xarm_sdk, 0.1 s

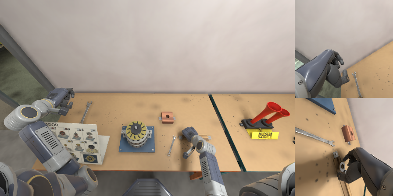R 426 -279 20, 22 -32 -92, 86 51 3, 28, tips 15 17 124, 15 77 125, 6 43 75, -10 40 66, -22 39 59. L 494 390 331, 41 0 -91, -91 0 -41, 9, tips 17 -30 106, 18 -64 108, 7 -44 74, -10 -40 66, -21 -39 60. Base. Head 0 50. Camera 110 1 810, 64 0 -77, 0 -100 0
right.set_servo_cartesian([425.9, -278.8, 19.7, 178.0, 23.0, 119.8])
right.set_gripper_position(247)
right.move_thumb(15.1, 17.2, 124.2)
right.move_index(15.2, 76.8, 125.1)
right.move_middle(6.1, 43.3, 74.7)
right.move_ring(-9.9, 40.2, 66.4)
right.move_little(-21.6, 39.0, 59.3)
left.set_servo_cartesian([493.9, 389.7, 331.3, -156.1, 0.0, -90.2])
left.set_gripper_position(82)
left.move_thumb(17.5, -29.8, 106.3)
left.move_index(17.9, -64.2, 108.2)
left.move_middle(6.5, -43.9, 74.2)
left.move_ring(-9.7, -40.2, 66.3)
left.move_little(-21.2, -39.4, 59.6)
base.move(0.0, 0.0, 0.0)
head.move(0.1, 49.9)

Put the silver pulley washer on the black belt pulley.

right.set_servo_cartesian([425.7, -279.4, 19.9, 178.0, 23.0, 119.7])
right.set_gripper_position(232)
right.move_thumb(15.2, 19.6, 124.2)
right.move_index(15.2, 74.9, 125.1)
right.move_middle(6.1, 43.3, 74.8)
right.move_ring(-10.6, 40.3, 65.9)
right.move_little(-21.4, 39.0, 59.1)
left.set_servo_cartesian([493.7, 389.9, 331.3, -156.1, -0.1, -90.2])
left.set_gripper_position(84)
left.move_thumb(17.4, -29.6, 106.4)
left.move_index(17.9, -64.3, 108.1)
left.move_middle(6.5, -43.9, 74.3)
left.move_ring(-10.4, -40.3, 66.2)
left.move_little(-20.8, -39.9, 59.6)
base.move(0.1, 0.0, 0.0)
